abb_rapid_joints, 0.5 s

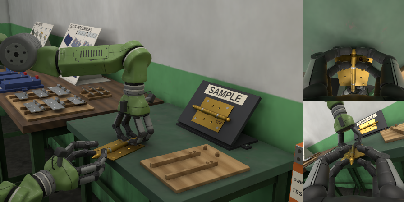R joints -32 -39 -2 98 10 49 79, 361 -100 19, 95 29 12, 31 -88 -36, 16, tips 18 -16 147, 18 16 147, -18 16 146, -18 -19 147. L joints -29 4 64 25 142 117 -83, 497 -45 1, -4 -1 -100, 29 -96 -1, 6, tips 19 11 130, 18 -10 130, -18 -11 130, -18 12 130. Torso joints 730. Base. Camera 25 -913 415, 50 82 -28, 85 -53 0
T_ROB_R: MoveAbsJ [-32.4,-39.1,-1.7,98.1,10.4,49.2,78.8], vmax, fine, tool0;
T_ROB_R: g_MoveTo 16.2;
T_ROB_R: Set_thumb [18.4,-16.2,146.6];
T_ROB_R: Set_index [18.4,16.0,146.6];
T_ROB_R: Set_middle [-18.4,16.3,146.4];
T_ROB_R: Set_ring [-18.4,-18.6,147.4];
T_ROB_L: MoveAbsJ [-29.4,4.4,64.0,25.0,142.3,116.8,-82.6], vmax, fine, tool0;
T_ROB_L: g_MoveTo 5.6;
T_ROB_L: Set_thumb [18.5,11.1,129.7];
T_ROB_L: Set_index [18.4,-10.5,130.1];
T_ROB_L: Set_middle [-18.4,-11.4,130.0];
T_ROB_L: Set_ring [-18.4,12.1,130.4];
Set_torso [730.4];
Set_base [0.0,0.0,0.0];

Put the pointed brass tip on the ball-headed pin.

T_ROB_R: MoveAbsJ [-20.8,-40.1,-1.1,99.0,-14.5,44.0,41.1], vmax, fine, tool0;
T_ROB_R: g_MoveTo 16.4;
T_ROB_R: Set_index [18.4,15.8,146.7];
T_ROB_R: Set_middle [-18.4,15.7,146.6];
T_ROB_R: Set_ring [-18.4,-14.1,146.3];
T_ROB_L: MoveAbsJ [-29.4,4.3,64.1,25.0,142.2,116.9,-82.7], vmax, fine, tool0;
T_ROB_L: g_MoveTo 0.0;
T_ROB_L: Set_thumb [18.4,-0.4,122.0];
T_ROB_L: Set_index [18.4,9.5,115.1];
T_ROB_L: Set_middle [-18.4,8.6,116.3];
T_ROB_L: Set_ring [-18.4,-9.4,115.9];
Set_base [-0.2,0.0,0.0];
